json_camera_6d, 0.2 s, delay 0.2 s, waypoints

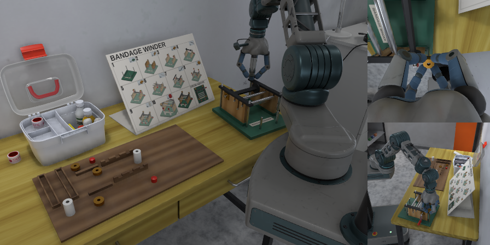R 282 -197 1266, 0 85 52, 26 -50 82, 21, tips 0 -20 156, 20 0 156, 0 20 156, -20 0 156. Base. Camera 624, 0 -85 -52
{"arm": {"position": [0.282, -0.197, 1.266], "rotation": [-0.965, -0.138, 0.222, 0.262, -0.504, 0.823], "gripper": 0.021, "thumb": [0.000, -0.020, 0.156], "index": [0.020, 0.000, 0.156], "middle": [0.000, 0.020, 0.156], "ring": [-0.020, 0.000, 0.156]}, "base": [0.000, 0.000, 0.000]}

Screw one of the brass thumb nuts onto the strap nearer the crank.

{"arm": {"position": [0.282, -0.196, 1.266], "rotation": [-0.353, -0.488, 0.798, 0.936, -0.182, 0.302], "gripper": 0.006, "thumb": [0.000, -0.012, 0.152], "index": [0.008, 0.000, 0.150], "middle": [0.000, 0.008, 0.150], "ring": [-0.006, -0.001, 0.149]}, "base": [0.000, 0.000, 0.000]}
